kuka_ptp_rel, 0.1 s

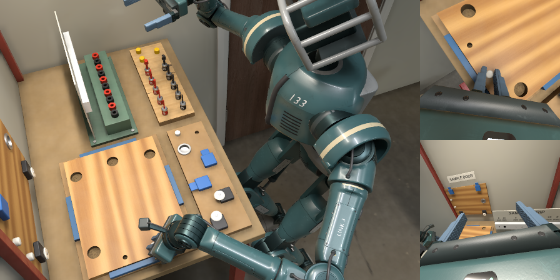R joints 32 67 20 139 -116 72 32, 417 -305 386, 98 21 -7, 21 -98 5, 110. L joints 66 49 -65 99 -105 65 1, 556 172 35, 39 -39 -84, -70 -71 0, 16. Torso joints 341. Base. Camera 576 644 1079, -21 -56 -80, -93 36 0

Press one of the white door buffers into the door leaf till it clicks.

R: PTP_REL {A1 0.02, A2 0.02, A3 -0.05, A4 -0.01, A5 -0.02, A6 -0.02, A7 0.01}
L: GRIP(26.8)
